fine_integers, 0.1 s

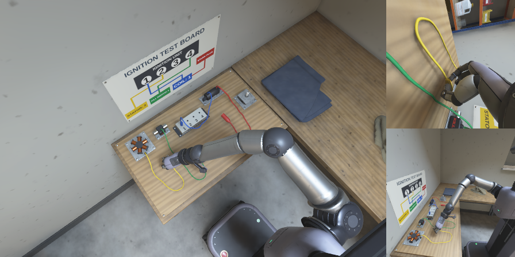R 587 92 19, 48 -5 -87, 18 98 4, 3, tips 15 27 90, 15 48 91, 6 37 60, -8 34 54. Base. Camera 336 176 1015, 28 -24 -93, -65 -76 1
58659,9229,1931,2512,26241,-116,323,1468,2669,9006,1539,4808,9118,567,3694,5973,-832,3385,5377,0,0,0

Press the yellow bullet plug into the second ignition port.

59342,8016,9010,3718,26735,503,104,1441,2836,8920,1534,4634,9022,567,3694,5673,-833,3382,5181,1,-3,0
